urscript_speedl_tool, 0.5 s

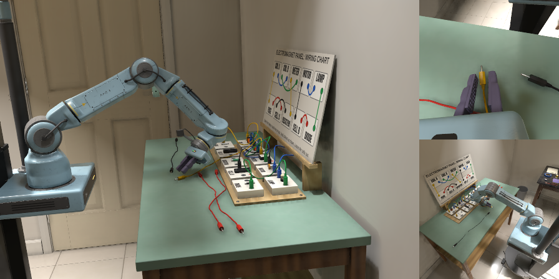R -128 468 1427, -67 57 -47, -58 -1 81, 21. Base. Camera 1304, -1 25 97, 100 6 0

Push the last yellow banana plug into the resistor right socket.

speedl(in_tool([-0.026, -0.021, 0.021, 0.00, 0.00, 0.00]), a=5)
rq_move(196)
set_base([0.000, 0.000, 0.000])
